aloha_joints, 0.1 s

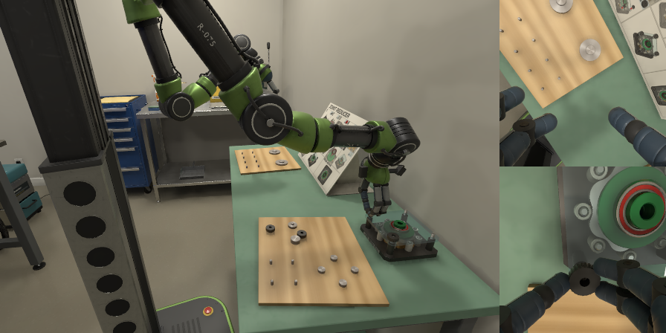R joints 8 26 57 34 -84 88, 617 -251 79, -3 -11 -99, -17 -98 11, 19, tips 0 -19 145, 12 18 146, -12 17 147. L joints 17 5 124 37 -97 127, 512 280 307, 18 3 -98, 66 -75 10, 57, tips 0 31 145, 12 -57 147, -12 -29 147. Torso joints 825. Base. Camera 73 -749 515, 30 86 -41, 94 -34 -3
[0.299, 0.082, 2.163, 0.654, -1.691, 2.214, 0.45, 0.000, 0.031, 0.145, 0.012, -0.057, 0.147, -0.012, -0.029, 0.147, 0.140, 0.456, 0.996, 0.588, -1.461, 1.542, 0.15, 0.000, -0.019, 0.145, 0.012, 0.018, 0.146, -0.012, 0.017, 0.147, 0.825, 0.000, 0.000, 0.000]

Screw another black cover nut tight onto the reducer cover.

[0.298, 0.081, 2.164, 0.653, -1.690, 2.214, 0.45, 0.000, 0.031, 0.145, 0.012, -0.057, 0.147, -0.012, -0.030, 0.147, 0.126, 0.360, 1.144, 0.497, -1.152, 2.127, 0.03, 0.000, -0.008, 0.142, 0.012, 0.010, 0.143, -0.012, 0.007, 0.143, 0.825, 0.000, 0.000, 0.000]
